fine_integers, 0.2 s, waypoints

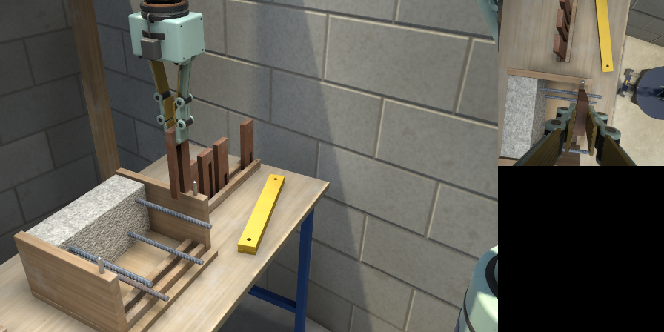R 748 146 374, 0 0 -100, -98 -17 0, 17. Camera 43 744 814, 56 -66 -50, -77 -64 -1
74814,14558,37436,24052,-20185,14,1678

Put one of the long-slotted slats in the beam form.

74812,14562,36836,24095,-20198,-37,14
